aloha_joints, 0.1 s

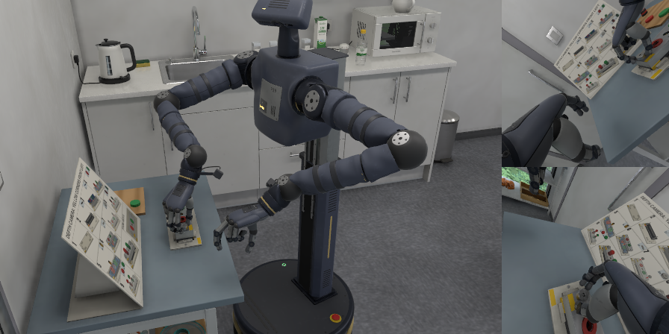R joints 74 12 -102 97 36 -62 74, 495 89 63, 0 0 -100, 88 47 0, 28, tips 15 25 124, 24 68 126, 6 68 125, -10 40 66, -21 39 60. L joints 21 91 -56 133 1 -34 69, 439 329 122, 34 9 -94, -89 36 -29, 66, tips 15 -6 125, 24 -87 125, 7 -87 125, -10 -40 66, -21 -39 59. Torso joints 745. Base. Camera 873 1213 897, -43 -77 -48, -87 50 -2
[0.368, 1.580, -0.975, 2.315, 0.019, -0.598, 1.209, 0.68, 0.015, -0.006, 0.125, 0.024, -0.087, 0.125, 0.007, -0.087, 0.125, -0.010, -0.040, 0.066, -0.021, -0.039, 0.059, 1.289, 0.213, -1.776, 1.696, 0.622, -1.087, 1.284, 0.29, 0.015, 0.025, 0.124, 0.024, 0.068, 0.126, 0.006, 0.068, 0.125, -0.010, 0.040, 0.066, -0.021, 0.039, 0.060, 0.745, 0.000, 0.000, 0.000]

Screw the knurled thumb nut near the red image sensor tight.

[0.369, 1.580, -0.975, 2.315, 0.020, -0.597, 1.208, 0.69, 0.015, -0.006, 0.125, 0.024, -0.086, 0.125, 0.007, -0.087, 0.125, -0.010, -0.040, 0.066, -0.021, -0.039, 0.059, 1.289, 0.211, -1.775, 1.694, 0.622, -1.087, 1.283, 0.27, 0.015, 0.028, 0.124, 0.024, 0.066, 0.126, 0.006, 0.067, 0.125, -0.010, 0.040, 0.066, -0.021, 0.039, 0.060, 0.745, 0.000, 0.000, 0.000]
